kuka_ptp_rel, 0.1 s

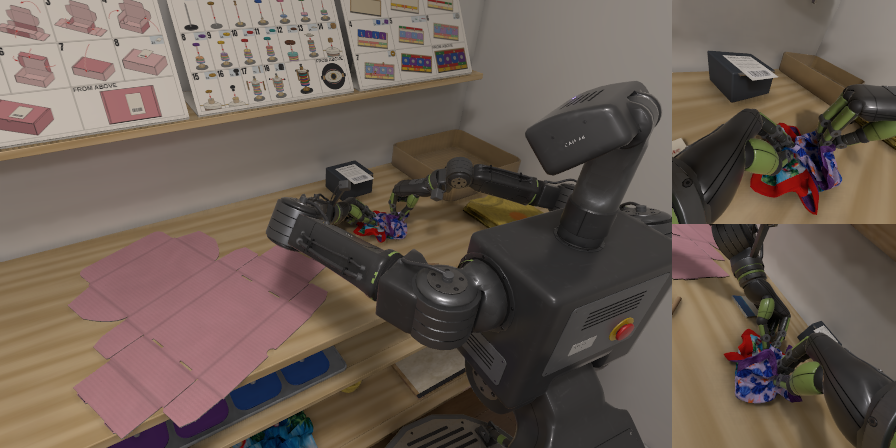R joints 66 34 -67 99 52 -55 26, 563 -44 799, 17 13 -98, 77 60 22, 0, tips 16 39 126, 24 52 126, 8 52 128, -10 43 56, -22 42 51. L joints 90 26 -123 64 11 32 145, 594 21 774, -31 -76 -57, -93 38 0, 0, tips 16 -42 123, 24 -52 126, 6 -49 123, -9 -38 58, -20 -38 55. Torso joints 264. Base. Camera -291 546 1466, 75 -34 -57, -40 -91 2

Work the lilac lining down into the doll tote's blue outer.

R: PTP_REL {A1 0.68, A2 -0.11, A3 0.17, A4 0.00, A5 1.95, A6 -0.13, A7 -1.77}
L: GRIP(0.3)
